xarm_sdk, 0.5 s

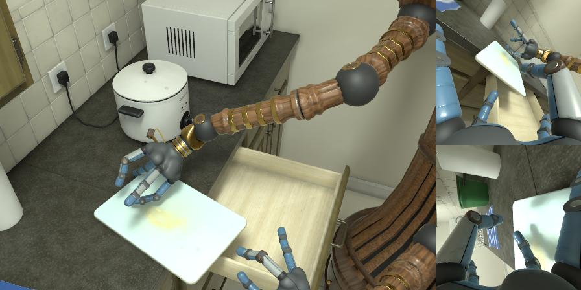R 1062 -168 994, 88 8 -47, -43 55 -72, 39, tips 0 -30 179, 149 0 154, 0 29 179, -146 0 158. L 858 164 970, 47 -88 -5, 3 -4 100, 80, tips 0 50 179, 146 0 157, 0 -49 179, -145 0 159. Camera 1132 694 1896, -28 -69 -67, -93 38 -1
right.set_servo_cartesian([1061.9, -167.8, 994.0, -123.0, 31.1, -103.1])
right.set_gripper_position(172)
right.move_thumb(0.0, -29.7, 178.7)
right.move_index(149.4, 0.4, 154.2)
right.move_middle(0.0, 29.4, 178.9)
right.move_ring(-145.7, 0.0, 157.9)
left.set_servo_cartesian([857.5, 164.4, 969.8, 92.9, 0.1, 28.1])
left.set_gripper_position(346)
left.move_thumb(0.0, 49.7, 179.1)
left.move_index(146.1, 0.0, 157.3)
left.move_middle(-0.2, -49.5, 178.7)
left.move_ring(-144.9, -0.1, 158.6)

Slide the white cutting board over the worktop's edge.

right.set_servo_cartesian([1058.5, -162.5, 988.2, -124.6, 34.5, -105.5])
right.set_gripper_position(171)
right.move_thumb(0.0, -29.6, 178.2)
right.move_index(159.3, 10.5, 140.2)
right.move_middle(0.0, 29.3, 178.7)
right.move_ring(-145.6, 0.0, 158.0)
left.set_servo_cartesian([858.3, 163.8, 969.4, 93.0, 0.1, 28.1])
left.set_gripper_position(332)
left.move_thumb(0.0, 45.7, 179.2)
left.move_index(145.9, 0.0, 158.1)
left.move_middle(-0.2, -47.5, 178.7)
left.move_ring(-145.9, -0.1, 157.6)
